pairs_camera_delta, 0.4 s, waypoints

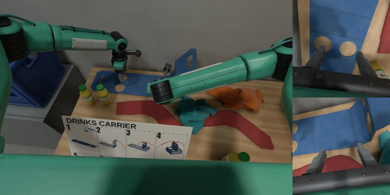R 63 -43 694, 4 -10 99, 99 11 -3, 70. L -128 -128 798, -1 55 83, -11 83 -55, 70. Base. Camera 682, 0 -55 -83

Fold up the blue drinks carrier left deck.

R: position x=-2 y=+1 z=+79 rotation rx=+3.7 ry=+2.0 rz=-1.2 | L: position x=+1 y=+0 z=+0 rotation rx=+0.0 ry=-0.1 rz=+0.1 | base forward=+0 left=+0 turn_left=+0.0
